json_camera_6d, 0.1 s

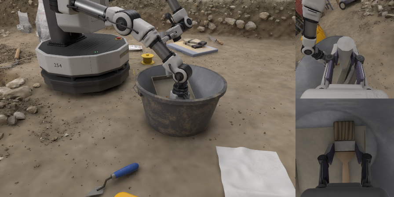R 135 89 1002, -3 88 48, -94 14 -31, 49. L 74 -293 1123, -62 57 -54, -61 7 79, 26. Camera 623, 0 -87 -49
{"right": {"position": [0.135, 0.089, 1.002], "rotation": [0.336, 0.458, -0.823, -0.941, 0.139, -0.307], "gripper": 0.049}, "left": {"position": [0.074, -0.293, 1.123], "rotation": [-0.485, -0.820, -0.303, -0.612, 0.071, 0.788], "gripper": 0.026}}

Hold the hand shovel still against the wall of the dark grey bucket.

{"right": {"position": [0.134, 0.093, 1.004], "rotation": [0.335, 0.459, -0.823, -0.942, 0.138, -0.306], "gripper": 0.062}, "left": {"position": [0.073, -0.293, 1.124], "rotation": [-0.480, -0.822, -0.306, -0.612, 0.063, 0.789], "gripper": 0.000}}
